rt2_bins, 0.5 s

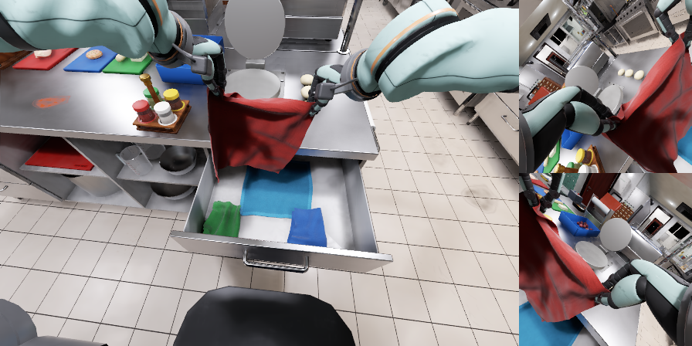R 497 -60 1071, 12 21 -97, 97 21 16, 0, tips 12 35 105, 18 41 105, 2 38 106. L 503 128 1101, 14 -4 -99, -95 26 -14, 0, tips 12 -35 105, 18 -45 105, 4 -43 105. Base. Head 6 46. Camera 155 8 1326, 57 7 -82, 10 -100 -2

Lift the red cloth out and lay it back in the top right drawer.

0 131 118 147 97 119 131 255 128 128 128 128 128 128 128 128 128 129 130 125 128 123 126 255 128 128 128 128 128 128 128 128 128 128 128 128 128 128
